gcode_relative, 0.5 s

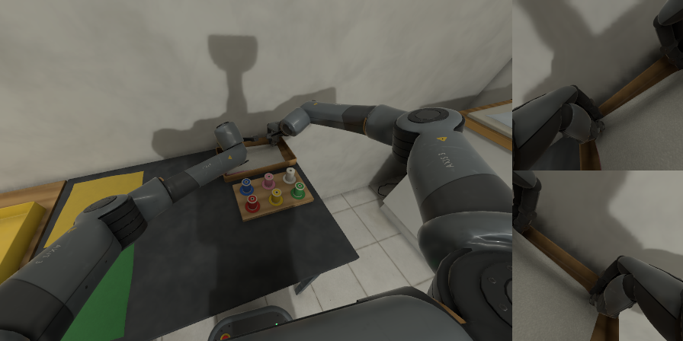R 746 -221 20, 13 1 -99, 99 11 13, 0, tips 18 38 122, 24 50 123, 6 43 122, -14 43 56. L 725 -30 25, 14 2 -99, -99 -10 -14, 0, tips 18 -45 121, 24 -57 125, 6 -53 123, -14 -43 57. Base. Head -12 48. Camera 128 -17 553, 65 -14 -74, -21 -98 0

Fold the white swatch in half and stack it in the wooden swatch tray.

T1 G91 G1 X0.8 Y-0.3 Z-1.4
T1 M100 (thumb) -0.7 -8.1 5.7
T1 M100 (index) 0.9 6.5 3.0
T1 M100 (middle) 0.0 8.0 3.9
T1 M100 (ring) 0.0 -1.0 2.1
T2 G91 G1 X0.6 Y0.0 Z-2.1
T2 M100 (thumb) -2.0 9.9 5.2
T2 M100 (index) 1.0 -7.0 3.1
T2 M100 (middle) 0.0 -5.2 2.5
T2 M100 (ring) -0.2 0.6 1.8
